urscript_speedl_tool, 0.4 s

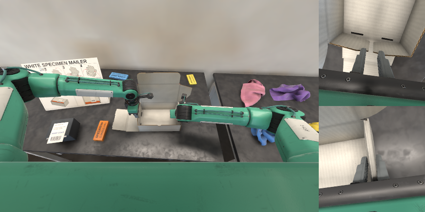R 115 658 395, 1 87 49, 100 -2 2, 17. L -133 615 375, 0 100 0, 1 0 -100, 25. Base. Head 0 55. Camera 1497, 0 82 57, 100 0 0

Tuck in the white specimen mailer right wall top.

speedl(in_tool([0.001, 0.000, -0.001, 0.02, 0.00, 0.02]), a=5) # right
rq_move(233) # right
speedl(in_tool([0.001, 0.000, 0.000, 0.00, 0.00, 0.00]), a=5) # left
rq_move(196) # left
set_base([0.000, 0.000, 0.000])
set_head([0.00, 0.00])
